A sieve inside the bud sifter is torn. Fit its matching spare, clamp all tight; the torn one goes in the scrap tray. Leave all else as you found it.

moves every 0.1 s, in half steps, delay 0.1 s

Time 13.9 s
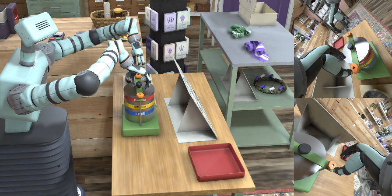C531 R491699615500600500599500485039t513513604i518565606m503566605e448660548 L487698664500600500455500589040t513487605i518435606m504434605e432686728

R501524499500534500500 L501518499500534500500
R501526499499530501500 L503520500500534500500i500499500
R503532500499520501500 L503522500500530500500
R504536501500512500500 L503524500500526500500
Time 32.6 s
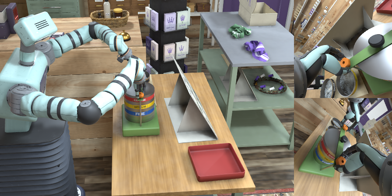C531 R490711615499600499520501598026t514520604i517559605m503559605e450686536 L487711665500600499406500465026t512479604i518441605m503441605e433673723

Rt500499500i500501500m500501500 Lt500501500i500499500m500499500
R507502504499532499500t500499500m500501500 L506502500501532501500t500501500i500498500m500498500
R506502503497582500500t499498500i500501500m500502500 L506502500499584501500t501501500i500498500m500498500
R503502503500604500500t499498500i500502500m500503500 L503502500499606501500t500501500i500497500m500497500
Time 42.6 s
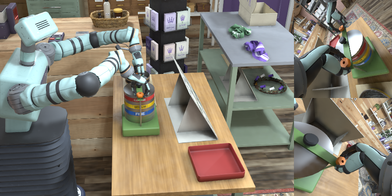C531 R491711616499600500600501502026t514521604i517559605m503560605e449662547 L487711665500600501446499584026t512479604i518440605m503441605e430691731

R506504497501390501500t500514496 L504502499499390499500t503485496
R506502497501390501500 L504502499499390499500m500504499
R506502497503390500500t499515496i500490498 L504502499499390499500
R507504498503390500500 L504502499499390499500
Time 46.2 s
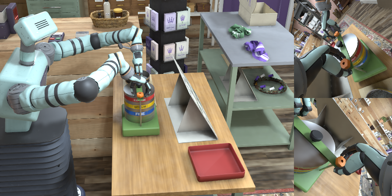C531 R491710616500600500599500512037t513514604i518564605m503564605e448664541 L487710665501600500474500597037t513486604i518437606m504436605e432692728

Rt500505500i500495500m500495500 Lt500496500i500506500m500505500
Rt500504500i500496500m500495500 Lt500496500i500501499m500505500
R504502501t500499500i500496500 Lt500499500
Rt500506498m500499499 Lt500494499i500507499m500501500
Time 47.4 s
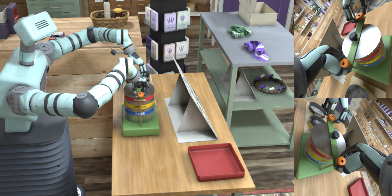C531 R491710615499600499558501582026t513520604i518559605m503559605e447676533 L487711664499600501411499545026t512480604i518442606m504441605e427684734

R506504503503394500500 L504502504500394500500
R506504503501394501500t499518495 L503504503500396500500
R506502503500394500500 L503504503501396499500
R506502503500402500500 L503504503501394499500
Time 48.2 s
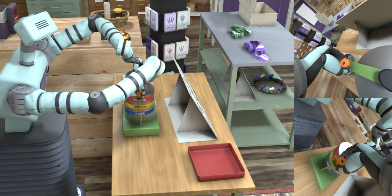C531 R491710615499600501446499584025t513520604i517558605m503558605e455685553 L487710665500600500452500412026t514480604i518442606m504442605e437658706

L503502503500496500500
hold
hold
R504500504 L501500501e486474503
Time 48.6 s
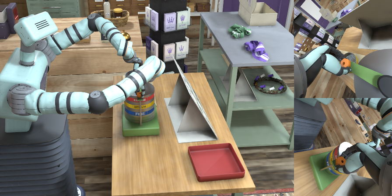C531 R491710615500600501446499584025t513520604i517558605m503558605e455685554 L487710665501600500456501410026t514480604i518442606m504442605e437657703

R504496504 L501496501t499482494e484468499
R506492503 L501494501e483468500
R506490503 L501492501e483468500
R504490504t499512497i500492498m500496499 L501490501e482466499
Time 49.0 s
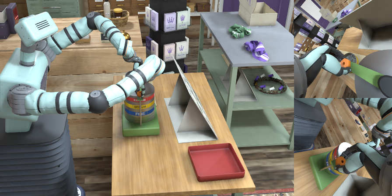C531 R491709615500600501446499584025t513520604i517558605m503558605e455684554 L487709665501600500456501410026t514480604i518442606m504442605e436654703

R504492504t500514496i500491497m500495498 L501492501e483470500
R506492503t500512497i500492498m500496499 L503494500e483472500
R507492504e498500487 L503494500e484470499
Rt501513497
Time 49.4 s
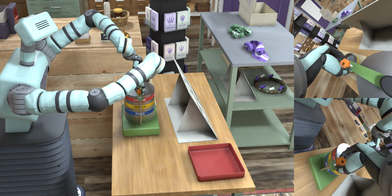C531 R491707616500600501446499584026t512520604i518558605m503559605e455683554 L487707665501600500456500410026t512480604i517443606m504442605e435651701

L506500500
R506502500
hold
hold
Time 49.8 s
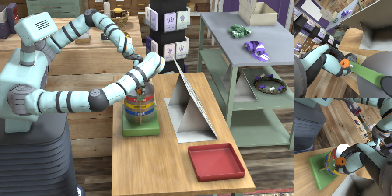C531 R491706616500600501446499584026t512520604i518558605m503559605e455684555 L487706665500600500456500410026t512480604i517443606m504442605e434650701

R507496501 L504498501
R510492498500504500500 L509498508500502500500
R520500491500512500500 L517510522500504500500
R529512487500520500500 L526528539500508500500
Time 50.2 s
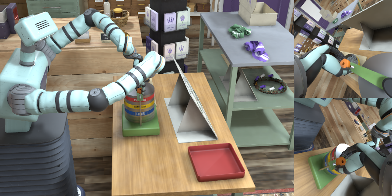C531 R491705615500600501448499586026t512520604i518558605m503559605e455683555 L488706666501600500455501411026t512480604i517443606m504442605e434650701

R539530480500526500500 L536550555500510500500
R546546475500532500500 L542568566500512500500
R549552472500536500500 L545576569500512500500t503481495
R548552471500536500500t502515496i500491497m501495498 L546578570500512500500
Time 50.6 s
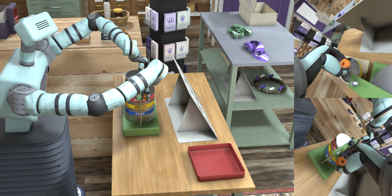C531 R499712610500600500468499595026t512520604i518558605m503559605e455687551 L495717679500600500448500415026t511480604i517443606m504442605e435658710

R548552471499534499500t503517495i500490497m501494498 L545576571500514500500
R548552471499534499500t503519495i499489497m500493498 L544576570499514499500
R548552471500536500500 L544578570499512499500
R549552469500536500500t502518495 L544578570500512500500
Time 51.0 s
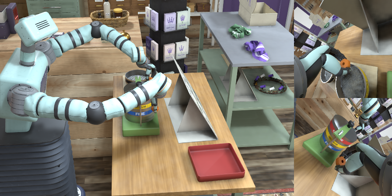C531 R509724603500600500495500600025t513520604i518558605m503559605e454692547 L504734695499600500440499420026t512481604i517443606m504442605e435672719

R548554471501536499500 L545578571501514499500
R543556475500536497500 L546578570500514497500
R535560481499534499500 L545576566499512499500
R525564488500534500500 L541572559500510497500
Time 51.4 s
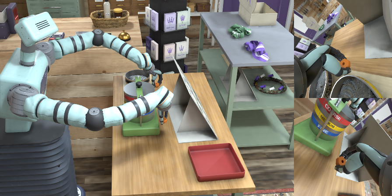C531 R517735597500600500522500597025t513520604i518558605m503558605e453698544 L513750710499600500432499427026t512481604i517443606m504442605e435685723

R514570494501536499500 L530562543500508497500
R507574498501536499500e479520452 L520550525
R506572500500532500500 L513536510501502499500
R504568499500526500500 L509524503
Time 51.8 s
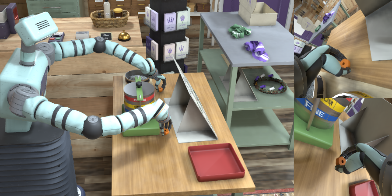C531 R519750596500600500548500588025t513520604i518558605m503558605e450704540 L518762718499600500429499430026t512481604i517443606m504442605e436694722

R506558500500520500500
R506548500500512500500t501515496i500490498m501495498
R506534500t500512497i500492498
R507522501
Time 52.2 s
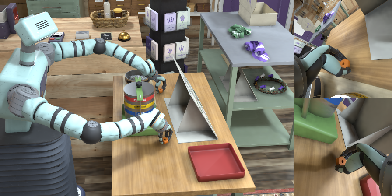C531 R519762596500600500559500581026t513520604i518558605m503559605e449710539 L518763718500600500429500430026t512481604i517443606m504442605e436696721

Rm500495499
hold
hold
Rt501506499i500496499m500498499 Lt502490498i500507498m500503499
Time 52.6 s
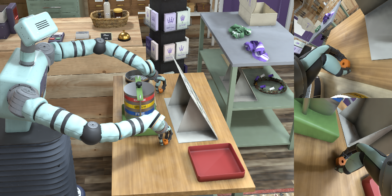C531 R519763596500600500559500581026t512520604i518558605m503559605e448711539 L518763718500600500429500430026t512481604i517443606m504442605e436696721

Rt501500500i500499500m500500499 Lt499500500i500501500m500501500
Rt500499500i500501500m500501500 Lt500501500i500499500m500499500
Rt500499500i500502500m500502500 Lt500501500i500498500m500498500
Rt500499500i500502500m500503500 Lt500501500i500498500m500497500
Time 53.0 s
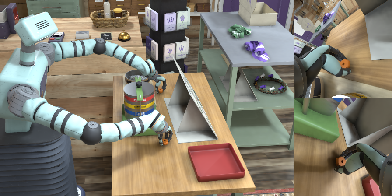C531 R519763596500600500559500581029t513518604i518559605m503560605e448711539 L518764718500600500429500430029t512483604i518442606m503441605e437696721

Rt500498500i500503500m500503500 Lt500502500i500497500m500497500
Rt500494500i500505500m500505500 Lt500506500i500492500m500494500
Rt500495500i500505500 Lt501505500
Rm501503500 Lt501503500
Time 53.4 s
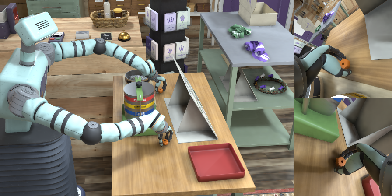C531 R519763596500600500559500581037t512514605i518564605m503564605e448711539 L518764718500600500429500430038t512486604i518436606m503436605e437696721

hold
Lm500499500
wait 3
R506494500 L506496500
R506480500 L506480500
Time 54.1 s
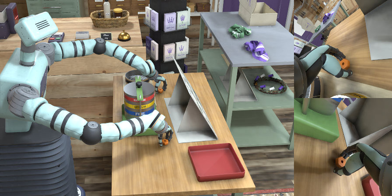C531 R519763596500600500559500581041t512512604i518566605m504566605e448711539 L518764718500600500429500430043t513488604i518433606m503433605e436696721

R506480500 L506478500
R506492500 L504492501499502501500e481504529
Le478528532
Le479534527
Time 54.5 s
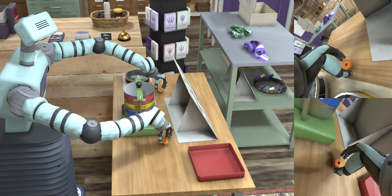C531 R519759596500600500559500581041t512512604i518566605m504566605e449709538 L518760718500600500428499431043t513488604i518433606m503433605e435696723

Le479538522
Le479538519
L506504500e479540516
R506492500500502500500 L504498499500500497500t500496500i500504499m500504500e478538517
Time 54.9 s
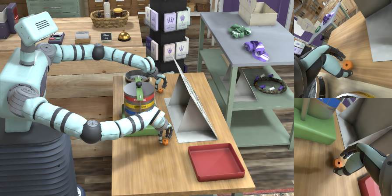C531 R519759596500600500559500581041t512512604i518566605m504566605e449709538 L518759718499600500428499431043t513488604i518433606m503433605e433706723

R507458498500506500500 L499476496500506494500t500490500i500510499m500509500e471518533
R504426499500508500500 L489460495501512490500t500496500i500503500m500501500
R503410500500512500500 L479464488501520484500t500501500m500501500
R506406500500516500500 L473474482498526482500t500497500i500503500m500504500
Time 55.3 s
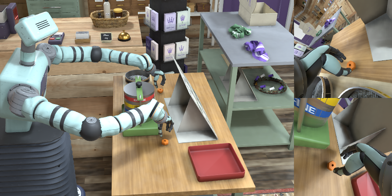C531 R519747596500600500563500578041t512512604i518566605m504566605e449704536 L516753717506600500424504436032t513482604i518439605m503438605e429711727

R506404500500518500500 L469482481498528482500i500505500m500505500
R504406501500518500500 L469484481500528480500i500505500m500504500
R503410506501518501500e493430485 L468484478500528480500t500496500
R497418514500518503500 L467484479500530480500t500501500
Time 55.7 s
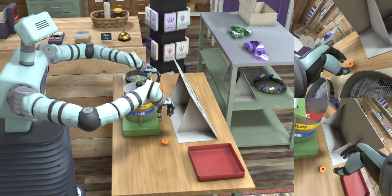C531 R518725596501600500573499569041t512512604i518566605m504566605e449691534 L509747712522598498414518453025t513480604i518443605m503442605e418710739

R482434533499518501500 L467484479498530479500t500497500i500503500m500501500
R470452551500518500500 L469484481497530480500t500499500i500501500
R462464566500516500500 L469484481497530480500i500499500
R456470574500516500500 L470486479498530479500i500499500
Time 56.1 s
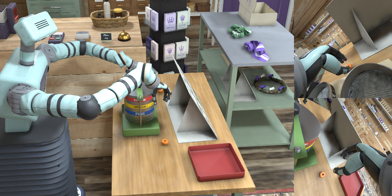C531 R513711605500600500582500558041t512512604i518566605m504566605e449680536 L501741708536593491409532473021t513478604i518445605m503443605e407708747

R452472579501518501500 L470484479500530480500i500499500
R452472579501518501500 L469484481500530480500
R453474577500518500500 L469484481498530479500
R453474577500518500500 L470484479498528479500
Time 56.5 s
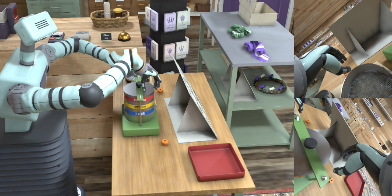C531 R501704622500600500589500546041t512512604i518566605m504566605e451672544 L494737703548586482412547493022t513478604i518443605m503444605e397705752

R456474574501516501500 L470482479498528479500
R462478566501514501500 L471482481498530479500
R473484546500512500500 L473484479500530480500
R485492527500508500500 L473484479500530480500
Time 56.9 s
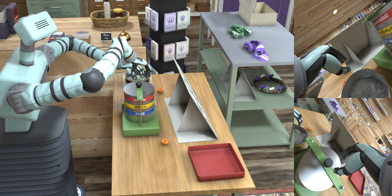C531 R491699638500600500594500535041t512512604i518566605m504566605e451664557 L486732699556577470422561512022t513478604i518443605m503444605e388704756

R495498511 L473482479498530479500
R501500501 L473482479500528477500
L474482481501528479500
L474484481500528480500
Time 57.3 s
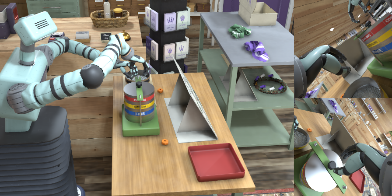C531 R489697640500600500595500532041t512512604i518566605m504566605e451661561 L479726694560568457437573528022t513478604i518443605m503444605e381707757

L476484482497528480500
L480486483498524482500
L487492487500518486500
L493496490498512493500
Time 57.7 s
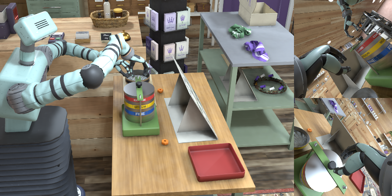C531 R489697640500600500595500533041t512512604i518566605m504566605e451661561 L473722690560559446455581538022t513478604i518443605m503444605e376712756

hold
hold
L506504497500500500500
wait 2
L507502496
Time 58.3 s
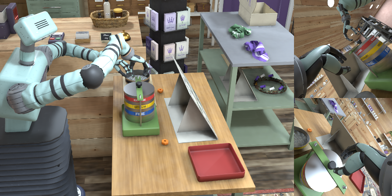C531 R489697640500600500595500533041t512512604i518566605m504566605e451661561 L472721689559557443458582539022t513478604i518443605m503444605e376713756

hold
hold
R501516499
R501530499
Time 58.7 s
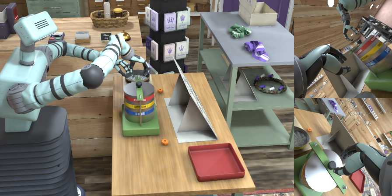C531 R489698640500600500595500533041t512512604i518566605m504566605e451661561 L472721689559557443458582539022t513478604i518443605m503444605e376713756

R501544499501498501500
R503552500
R504542499
R504526499
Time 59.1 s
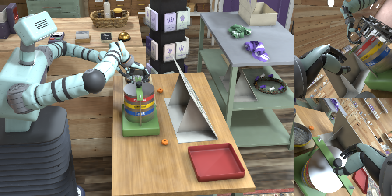C531 R489707640500600500594500533041t512512604i518566605m504566605e452666560 L472721689559558443458582539022t513478604i518443605m503444605e376713756

R503512500
R503506500
hold
Rt500506500i499495500m500495500
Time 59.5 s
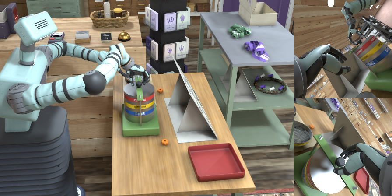C531 R489709640500600500594500533041t512512604i518566605m504566605e453667559 L472721689559557443458582539022t513478604i518443605m503444605e376713756

hold
Rt500506500i500495500m500495500
Rt500505500i500495500m500495500
Rt500504500i500495500m500495500
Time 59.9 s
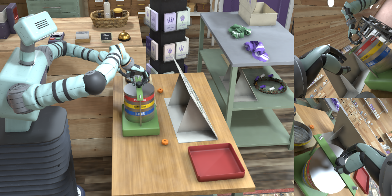C531 R489709640500600500594500533030t513518605i518561605m504561605e453667559 L472721689559557443458582539022t513478604i518443605m503444605e376713756

Rt500504500i500501500m500495500
Rt500500499i500499500m499500500
Rt501506498i500495499m500499499
Rt501512497i500491498m500497498
Rt501511498m500496499
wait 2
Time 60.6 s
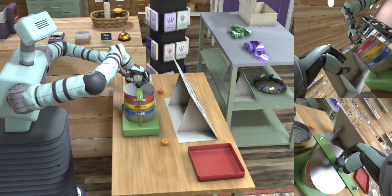C531 R489709640500600500594500533023t513522604i518558605m503558605e453667559 L472721689559557443458582539022t513478604i518443605m503444605e376713756

R504500499
R504496499
R503488500
R503478500t500511497i499492498m501496498
R503470500t501513496i499491498
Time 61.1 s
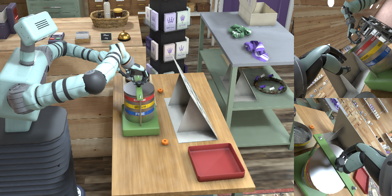C531 R489707640500600500594500533023t513522604i518558605m503558605e453667559 L472721689559557443458582539022t513478604i518443605m503444605e376713756

R503462500t501515496i499490497m500495498
R504462499
R504470499
R504482499
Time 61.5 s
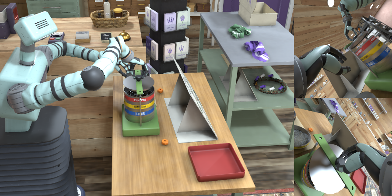C531 R489699640500600500594500533023t513522604i518558605m503558605e451663560 L472721689559557443458582539022t513478604i518443605m503444605e376713756

hold
hold
hold
R503498486
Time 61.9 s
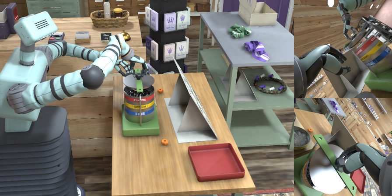C531 R489698640500600500594500533023t513522604i518558605m503557605e451662560 L472721689559557443458582539022t513478604i518443605m503444605e376713756

R502496466
R502496441
R501496415
R501500401
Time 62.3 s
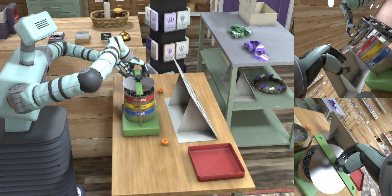C531 R488697631500600500594500533023t513522604i518558605m503557605e450661553 L472721689559557443458582539022t513478604i518443605m503444605e376713756

R501502395
R501502392
R501500392 L504504499
R500500391
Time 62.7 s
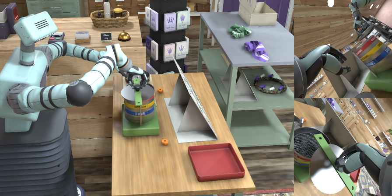C531 R488697607500600501594499533023t513522604i518558605m503557605e443663533 L472721689559557443458582539022t513478604i518443605m503444605e376713756

R500502394
R501508398
R501516407
R500540431
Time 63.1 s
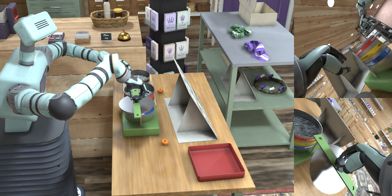C531 R487698584500600501594499533023t513522604i518558605m503557605e432666515 L472721689559557443458582539022t513478604i518443605m503444605e376713756

R502564458t500514496m501495499
R505586480e474516475
R504602496e487520485
R503606500e493524487
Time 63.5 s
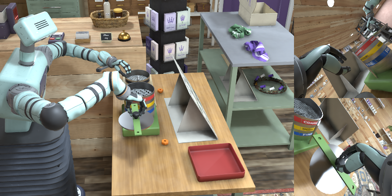C531 R487714576500600500594500533023t512522604i518558605m504558605e426671508 L472721689559558443458582539022t513478604i518443605m503444605e376713756

R503606500e494532489
R503606500500500500500e497538489
R503606500e501536496
R501594501
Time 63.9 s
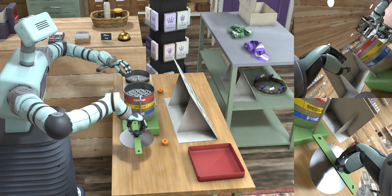C531 R487737576499600500594501533023t512522604i518558605m504558605e428680507 L472721689559558443458582539022t513478604i518443605m503444605e376713756

R500582500
R503564500
R506546500
R504530499
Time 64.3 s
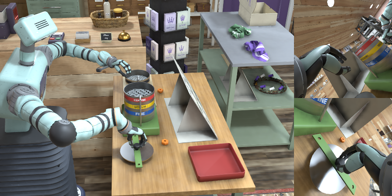C531 R487754576500600500594500533023t512522604i518558605m504558605e430689509 L472721689559558443458582539022t513478604i518443605m503444605e376713756

R501518499
R503508500
hold
hold
hold
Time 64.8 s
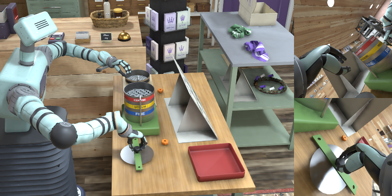C531 R487757576500600500594500533023t512522604i518558605m504558605e431691509 L472721689559558443458582539022t513478604i518443605m503444605e376713756

hold
R503504500t501507498i500495499m500497499
Rt500501500i500500501m500499500
Rt500499500i500501500m500501500
Rt500499500i500502500m500502500
Rt500498500m500503500
Rt500497500i500503500m500503500
Rt501492500i500507500m500507500
Rt501493500i500505500
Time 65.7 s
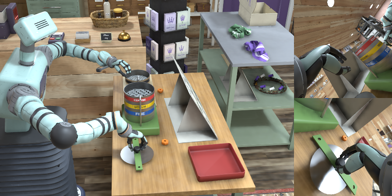C531 R487757576500600500594500533031t511518604i518562605m503562605e431691509 L472721689559558443458582539022t513478604i518443605m503444605e376713756

Ri500503500
Ri500501500m500501500
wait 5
R504502499
R504494499
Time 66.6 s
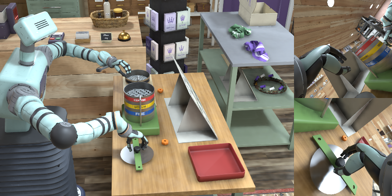C531 R487757576500600500594500533041t512512604i518566605m503567605e431691509 L472721689559558443458582539022t513478604i518443605m503444605e376713756

R503480500
R500460506501498499500t500505500i500495500m500495500
R496442516501496496500
R488434530506492491500t500505500i500495500m500495500
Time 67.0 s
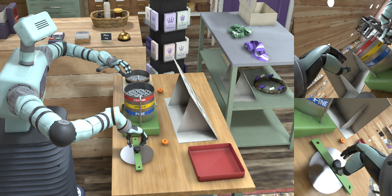C531 R486750577501600501594499534037t512514604i518564605m503564605e430689508 L472721689559558443458582539022t513478604i518443605m503444605e376713756

R478434548508488486500t500504500i500495500m500495500
R473438560511484483500t500504500i500495500m500495500
R470442566514482480500t500504500
R469442570514482480500t501500500i500499500m500499500
